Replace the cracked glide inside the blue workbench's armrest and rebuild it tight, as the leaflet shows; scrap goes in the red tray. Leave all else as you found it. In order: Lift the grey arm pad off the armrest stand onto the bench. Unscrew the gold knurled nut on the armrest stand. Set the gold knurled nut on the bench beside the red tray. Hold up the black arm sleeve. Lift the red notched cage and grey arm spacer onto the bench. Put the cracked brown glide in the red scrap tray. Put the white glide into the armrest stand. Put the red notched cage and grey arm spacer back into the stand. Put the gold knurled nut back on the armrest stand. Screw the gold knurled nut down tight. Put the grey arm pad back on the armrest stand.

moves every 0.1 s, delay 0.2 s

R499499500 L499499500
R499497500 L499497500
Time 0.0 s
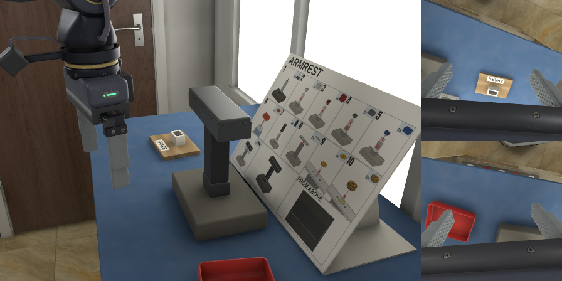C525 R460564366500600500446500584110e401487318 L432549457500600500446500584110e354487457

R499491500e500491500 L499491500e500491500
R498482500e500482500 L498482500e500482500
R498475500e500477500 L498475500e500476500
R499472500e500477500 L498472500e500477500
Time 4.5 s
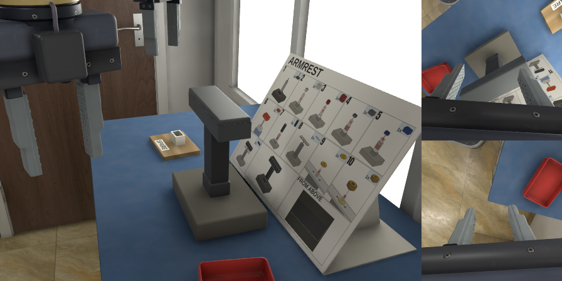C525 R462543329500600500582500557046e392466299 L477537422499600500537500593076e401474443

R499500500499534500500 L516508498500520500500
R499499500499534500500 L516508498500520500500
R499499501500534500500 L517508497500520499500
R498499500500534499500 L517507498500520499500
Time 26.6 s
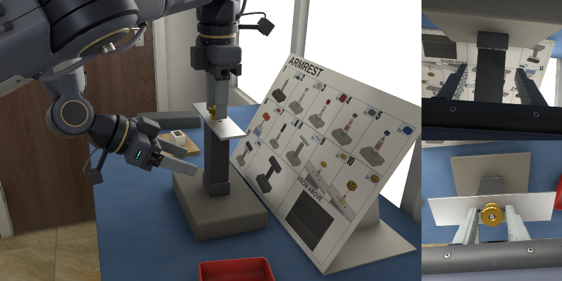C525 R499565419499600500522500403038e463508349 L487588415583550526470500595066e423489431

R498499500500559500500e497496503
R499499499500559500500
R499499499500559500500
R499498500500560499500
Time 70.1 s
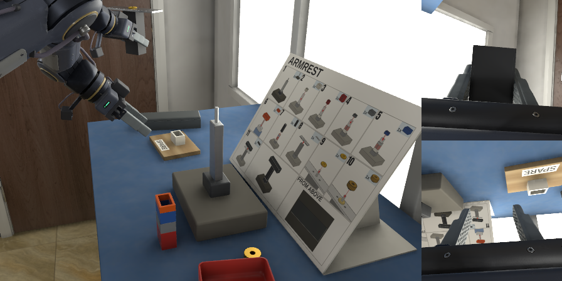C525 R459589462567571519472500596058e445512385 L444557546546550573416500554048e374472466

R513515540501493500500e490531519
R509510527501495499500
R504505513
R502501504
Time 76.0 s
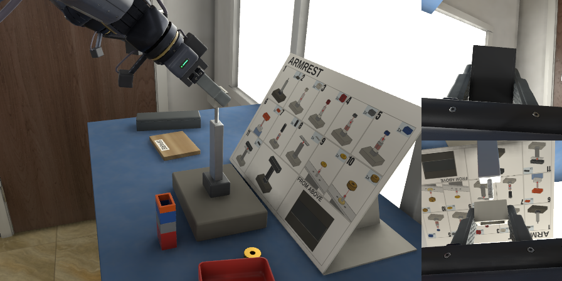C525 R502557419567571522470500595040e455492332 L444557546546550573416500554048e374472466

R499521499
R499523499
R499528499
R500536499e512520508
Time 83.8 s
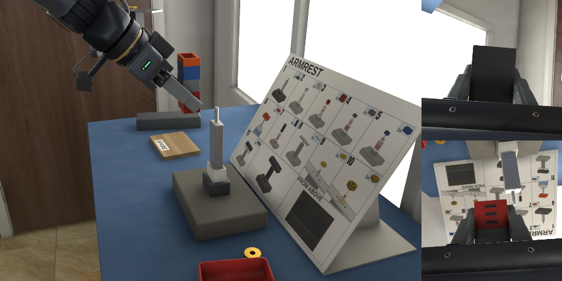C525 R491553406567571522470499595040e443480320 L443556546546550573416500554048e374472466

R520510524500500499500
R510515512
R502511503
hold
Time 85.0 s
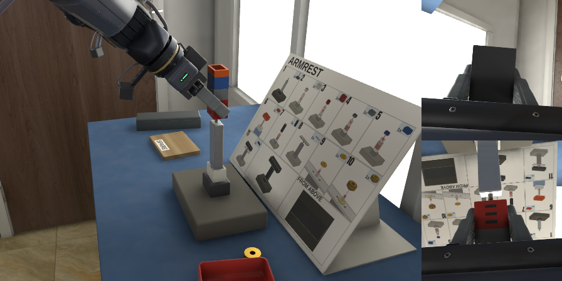C525 R502564420567571521470500595040e454491335 L444557546546550573416500554048e374472466

R499527498e511516505
R499533498
R499535499
R499534499
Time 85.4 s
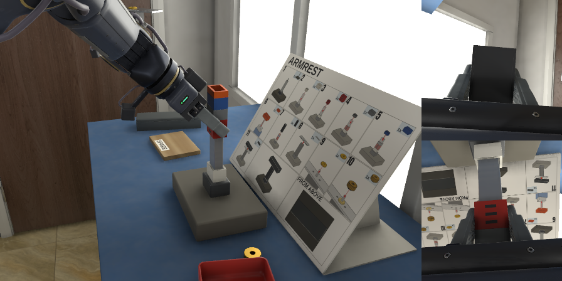C525 R501574419567571521470500595040e458496337 L444557546546550573416500554048e374472466

R499525499
R499516499
R500510500
R500509500
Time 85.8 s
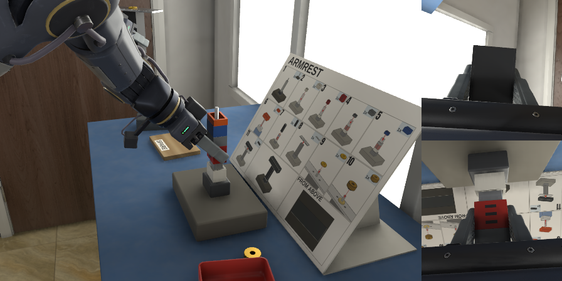C525 R502586419567571521470500595040e462502341 L444557546546550573416500554048e374472466

R500505500
hold
hold
R500500500500500500518
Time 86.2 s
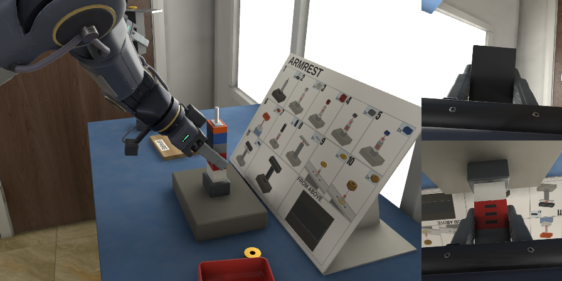C525 R501589420567571521470500595040e463505342 L444557546546550573416500554048e374472466

hold
hold
hold
hold
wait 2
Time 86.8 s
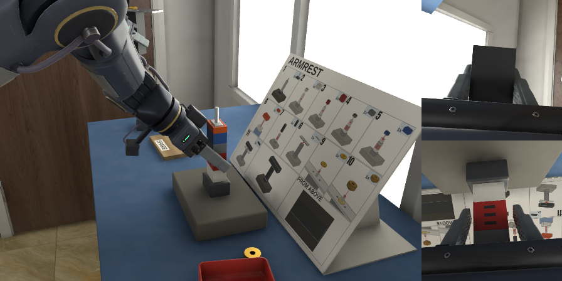C525 R502590420567571521470500595058e463505342 L444557546546550573416500554048e374472466

hold
L502498493501501499500
L506497484501503499500
R495495497 L512496471500505500500
R488487495 L519495459500506500500
R479477491 L523495451500507500500
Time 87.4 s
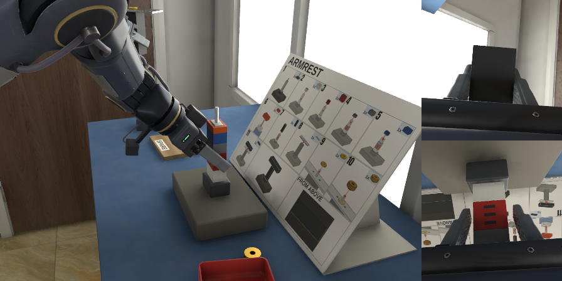C525 R502590420567571521470500595058e463505342 L445557543548550572416500555048e373472466

R473470487 L523495449500508500500
R474472485499497501500 L524494448500509500500
R483483485496493502500 L524494448500508500500e500498494
R493493484494489503500 L525495448500508500500
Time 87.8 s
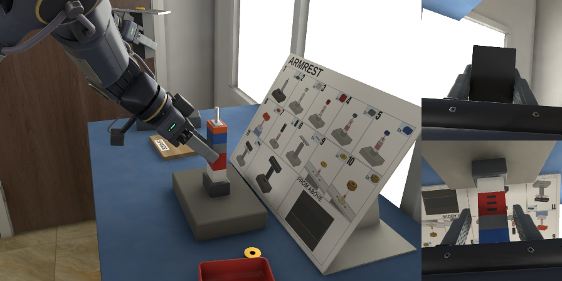C525 R495582417567571521470500595058e459498339 L453555525555550567422500563048e372469461

R499498482493486504500 L525495448500508500500
R500499479492483505500e495494470 L525495447500509500500
R500500477491483505500e494495470 L524494447500509500500
R500500476491483504500 L523495448500509500500
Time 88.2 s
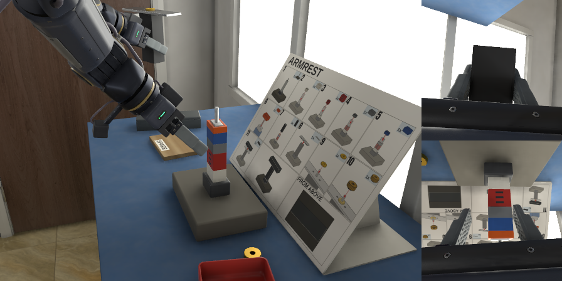C525 R490577411561575525457505590058e455491330 L464553505562550561430500571048e373468458

R499500477491483504500 L523495448500508500500
R499500477491482505500 L524495449500508500500
R499500477491482505500 L524494448500508499500
R500500476491483505500 L523494449500509499500
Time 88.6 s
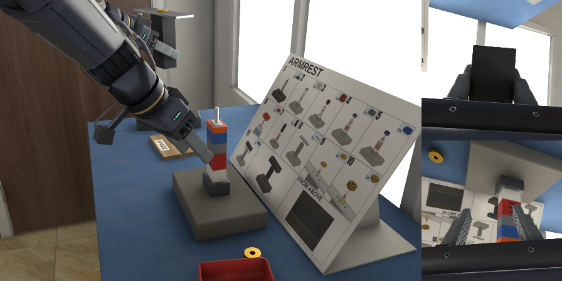C525 R490578402550582529436512576058e451489318 L474552484568550553439500579048e377468455

R500501477491483504500 L523494449500509500500
R501501478491482504500 L524495449500509500500
R501502479491482505500e504512482 L523495449500508500500
R503503481491483505500e507515485 L522495449500508499500
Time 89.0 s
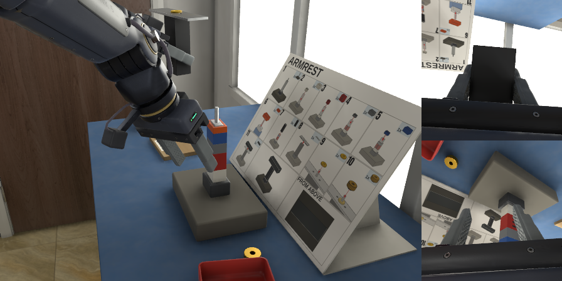C525 R491578392537588529419516556058e449489309 L484550463574550544449500586048e383468451

R504504483491483504500e509515489 L523494449500508500500
R506506485491482504488 L523495449500508500500
R509508485491483504500 L522495450500508500500
R513511487490483505500 L520499454499508500500
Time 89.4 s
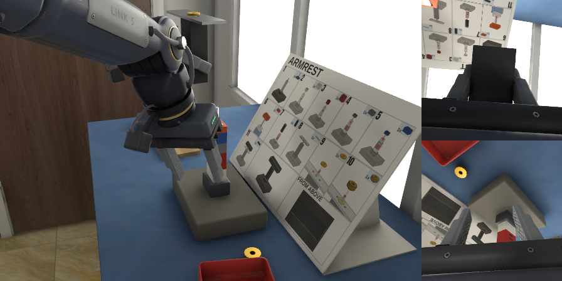C525 R492579384524594525407515532058e451494303 L494548442579550536459500591048e392469445

R518514490490483504500 L516506465497506501500
R522517494491482504500 L511517478495504503500
R525520497491482504500 L505529491492502506500
R527521500491483504500 L501532499492501506500
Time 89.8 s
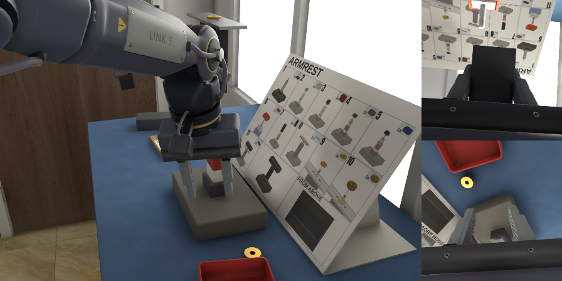C525 R498584379512598517401511507046e457501303 L503548423582551527468501595048e400472438

R528522501491483504500 L500526502495500503500
R524519501492485503500 L499515501498500501500
R518515500493488502500e513523521 L498505501
R510508500496493501500
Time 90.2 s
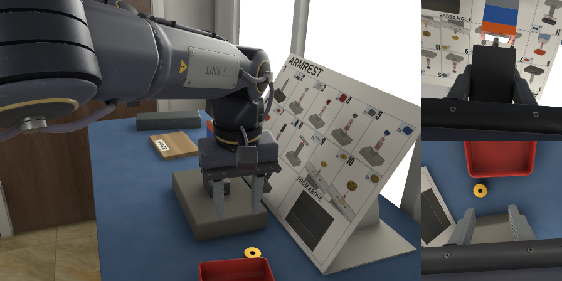C525 R509593378503600506402504481046e465513311 L505560421578559520470507595048e406475439

R504503500
hold
hold
R499499501500500500500 L499499500
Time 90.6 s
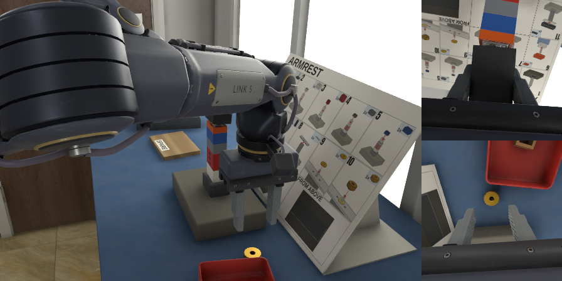C525 R514597378500600500405500470046e469519317 L505562421578559520470508595048e407476439

hold
L499499501
hold
hold
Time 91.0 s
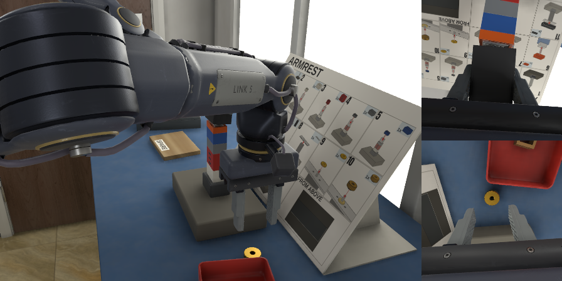C525 R514597378500600500405500470046e469519317 L505562421578559520470508595048e407476439

L498499501
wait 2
L498501500
L498502500
L497502499
L497501498
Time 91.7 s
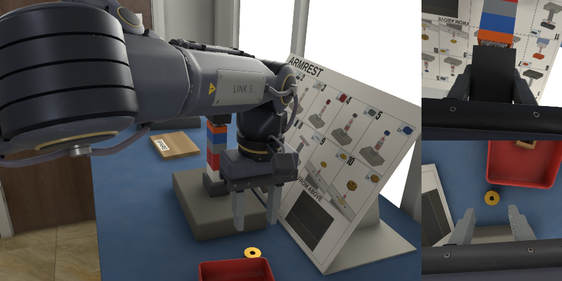C525 R514597378500600500405500470046e469519317 L505562421578559520470508595048e407476439

L497501497
L498502499500500499500
L498503500501500498500
R499499500 L498505501
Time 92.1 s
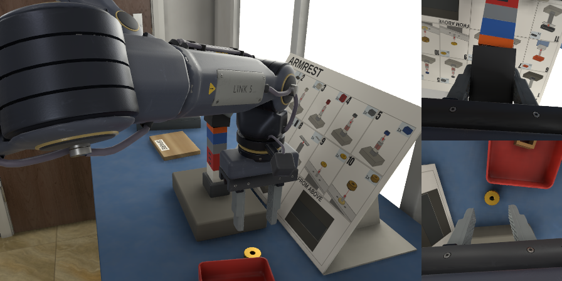C525 R514597378500600500405500470046e469519317 L504563421578559520470508595048e407476438

hold
L499499500500500499500
hold
hold
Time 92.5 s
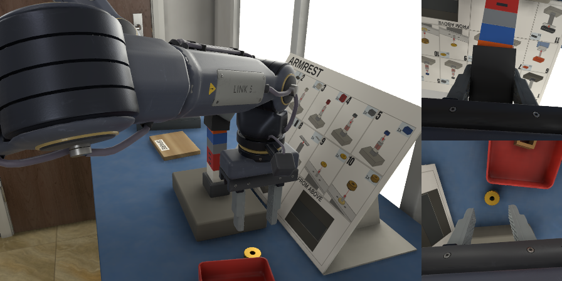C525 R515597378500600500405500470046e469519317 L504565421579558521470507595048e408477438

L499501501501500499500
L500504502502500498500
L499509501504500497500
L498514500505500497500
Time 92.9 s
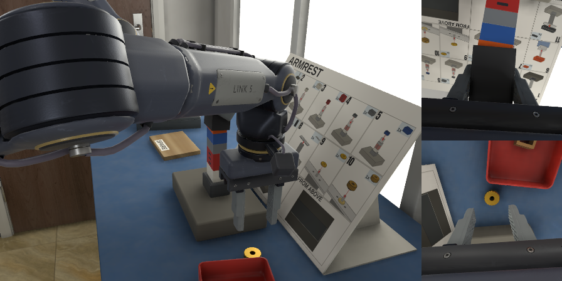C525 R514597378500600500405500470046e469519317 L504565421580557521470507595048e409477438

L498518500505500497500
L499522500503500498500
L499523500502500499500
L499522500501500499500
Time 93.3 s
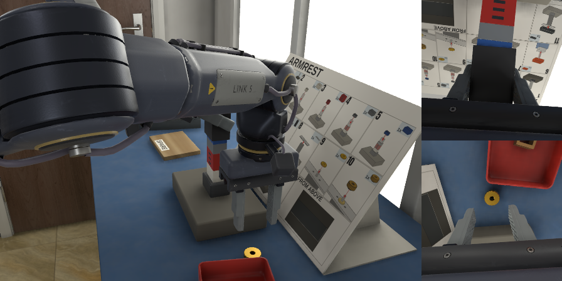C525 R514597378500600500405500470046e469519317 L504570421582552524470503595048e413481436

L499521500502500499500
L498517499502500499500
L498513499
L498509499
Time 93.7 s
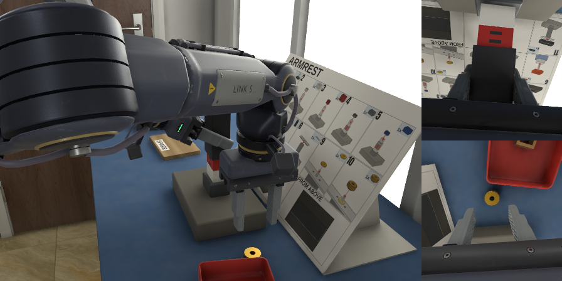C525 R514597378500600500405500470046e469519317 L504580420583550526470501595048e420486434

L499508500
L499506500
L499503500
hold
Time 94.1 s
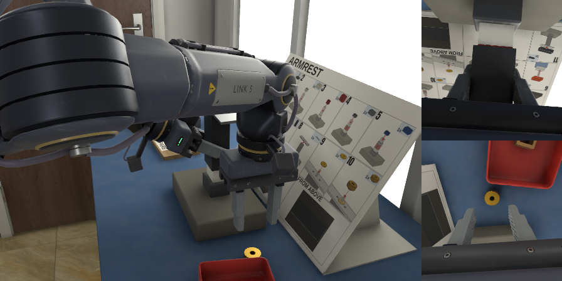C525 R514597378500600500405500470046e469519317 L504585420583550526470500595048e423490433

hold
L498502500e503505504
L498505500e505507503
L499509501
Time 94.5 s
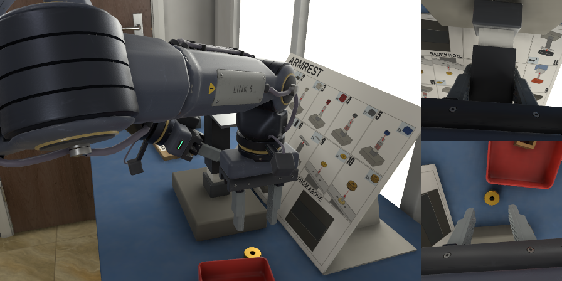C525 R514597378500600500405500470046e469519317 L504586420583550526470500595048e424490433

L499509500
L499508500
L499506500
L499504501
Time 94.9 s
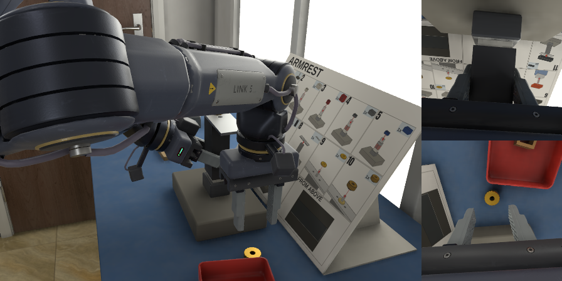C525 R515597378500600500405500470046e469519317 L504590420583550526470500595048e426493434

hold
hold
L498499500
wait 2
R499509500 L499499500500500500517
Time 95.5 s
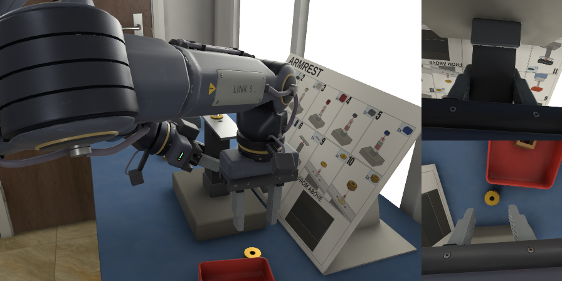C525 R514597378500600500405500470046e469519317 L504592420583550526470500595048e427495433

R499521500
R498534500
R499540501
R499534501
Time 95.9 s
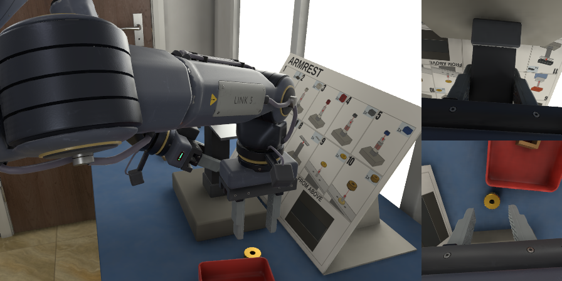C525 R515603378500600500405500470046e469521318 L504592420583550526470500595048e427495433

R499523500500500499460 L497500500
R498510500500500499460 L490498498
R498503500500500500460 L481496495
L471494491
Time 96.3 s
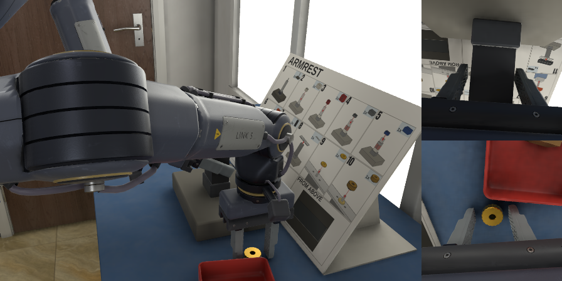C525 R515616378500600500405500470046e471528319 L503592420583550526470500595065e427495433

R499499501500500500466 L464493489
L468494490
L476495492
L487498496
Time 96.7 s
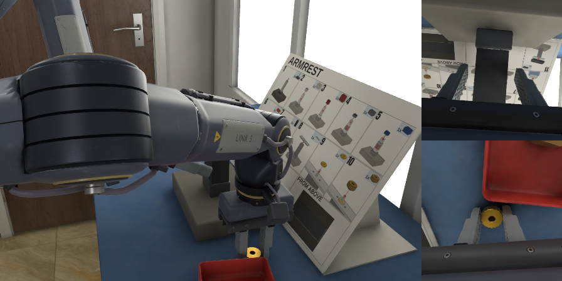C525 R514616379500600500405500470029e471528319 L491589416583550526470500595065e424491432

hold
hold
hold
L499499501
hold
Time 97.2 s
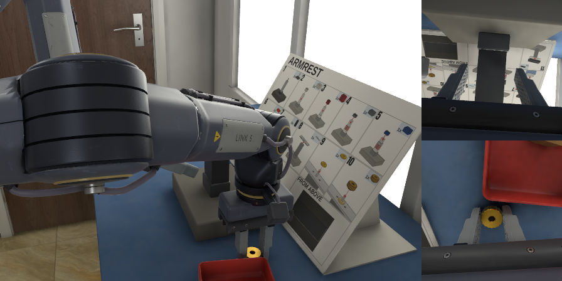C525 R514616379500600500405500470029e472528319 L487589415583550526470500595065e423489430

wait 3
R499499501
hold
R498499501
hold
hold
R499491500500499500500e500500499 L495498510497501502510
R499483500500497500500e499496498 L490497522494502504500
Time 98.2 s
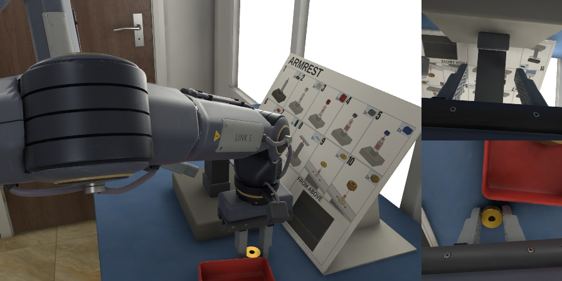C525 R514616379500600500405500470029e472528320 L487589415583550526470500595065e423489430

R499474501500492500500e497490497 L484495537489504507500
R499470501500487500500e497488498 L480495545487505509500
R499466501500483500500e496486498 L478493551485506510500
R499465500500481500500e496487498 L477493550485506510500
